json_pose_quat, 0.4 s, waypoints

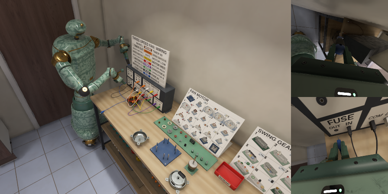R 481 64 69, 35 53 -77, 83 -55 -1, 11. L 396 345 199, 44 -31 -84, 70 -46 54, 24. Base. Camera 1082 -1178 932, -23 77 -60, 95 31 4
{"right": {"position": [0.481, 0.064, 0.069], "rotation": [0.162, -0.830, -0.444, -0.295], "gripper": 0.011}, "left": {"position": [0.396, 0.345, 0.199], "rotation": [0.250, 0.846, 0.453, 0.128], "gripper": 0.024}, "base": [0.000, 0.000, 0.000]}

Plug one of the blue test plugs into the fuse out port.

{"right": {"position": [0.487, 0.076, 0.061], "rotation": [0.163, -0.829, -0.443, -0.299], "gripper": 0.000}, "left": {"position": [0.396, 0.345, 0.200], "gripper": 0.014}}
